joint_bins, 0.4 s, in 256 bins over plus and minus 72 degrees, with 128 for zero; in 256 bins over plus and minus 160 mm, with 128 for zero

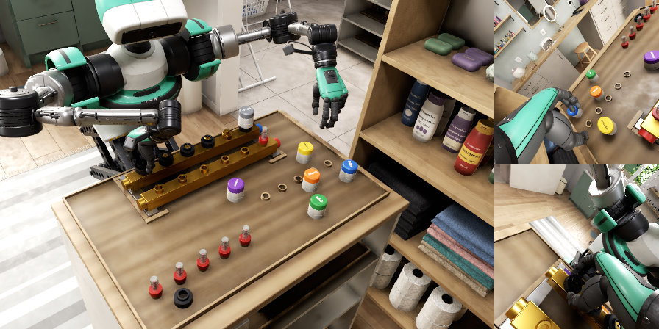R joints 132 40 -105 102 138 -113 -128, 405 -154 944, 0 1 -100, -97 -23 0, 33, tips 14 23 124, 23 71 125, 7 72 125, -9 40 63, -21 40 58. L joints 135 70 -95 98 97 -74 11, 575 307 1023, 0 -1 -100, -94 33 0, 47, tips 15 -16 124, 24 -78 125, 6 -78 125, -10 -40 66, -21 -39 59. Torso joints 131. Base. Camera 1216 -487 1707, -57 49 -66, 60 80 6

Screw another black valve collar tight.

136 148 119 135 140 158 178 49 128 129 128 128 127 128 127 127 128 128 128 125 128 128 126 128 128 128 128 128 128 128 126 128 128 128 128 128 128 128 128 128 128 128 128 128 128 128 127 128 128 128
